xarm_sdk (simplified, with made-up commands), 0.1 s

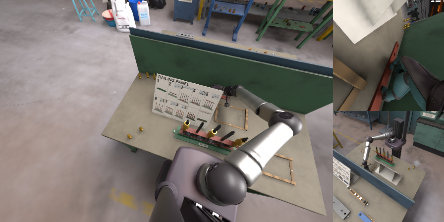R 705 82 11, 48 5 -88, -10 99 0, 40, tips 14 9 116, 15 85 117, 6 44 75, -10 40 66, -21 39 60. Base. Head 25 62. Camera 0 180 834, 43 20 -88, 42 -91 0
arm.set_servo_cartesian([704.9, 81.9, 11.5, -179.7, 28.5, -173.9])
arm.set_gripper_position(354)
arm.move_thumb(13.7, 9.1, 115.5)
arm.move_index(15.0, 84.8, 117.0)
arm.move_middle(6.2, 43.5, 74.6)
arm.move_ring(-9.6, 40.1, 66.5)
arm.move_little(-21.3, 39.1, 60.0)
base.move(0.0, 0.0, 0.0)
head.move(24.7, 62.0)

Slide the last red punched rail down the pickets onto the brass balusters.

arm.set_servo_cartesian([702.9, 78.8, 6.5, -180.5, 28.1, -173.9])
arm.set_gripper_position(358)
arm.move_thumb(17.7, 8.1, 116.5)
arm.move_index(14.9, 84.8, 117.0)
arm.move_middle(6.2, 43.7, 74.1)
arm.move_ring(-9.6, 40.2, 66.6)
arm.move_little(-20.7, 38.8, 59.5)
base.move(0.1, -0.1, 0.0)
